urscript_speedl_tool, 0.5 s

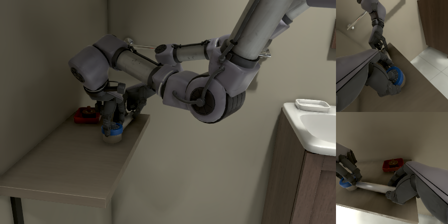R -109 395 1011, -15 71 -69, -98 0 22, 14, tips 15 31 124, 21 58 125, 5 61 125, -12 43 56, -28 41 51. L -140 375 853, -1 100 -1, -25 -1 -97, 52, tips 15 -14 124, 24 -81 125, 5 -82 125, -11 -40 60, -27 -38 55. Base. Camera 415, 2 35 94, 100 -4 0

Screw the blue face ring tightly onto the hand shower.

speedl(in_tool([0.000, 0.000, 0.000, 0.00, 0.00, 0.00]), a=5) # right
rq_move(254) # right
set_thumb([0.000, 0.000, 0.000]) # right
set_index([0.000, 0.000, 0.000]) # right
set_middle([0.000, 0.000, 0.000]) # right
set_ring([0.000, 0.000, 0.000]) # right
set_little([0.000, 0.000, 0.000]) # right
speedl(in_tool([0.000, 0.000, 0.001, 0.02, 0.00, 1.38]), a=5) # left
rq_move(156) # left
set_thumb([-0.001, 0.013, 0.008]) # left
set_index([0.002, -0.009, 0.002]) # left
set_middle([0.000, -0.005, 0.002]) # left
set_ring([0.000, -0.004, -0.008]) # left
set_little([0.000, -0.003, -0.005]) # left
set_base([0.000, 0.000, 0.000])
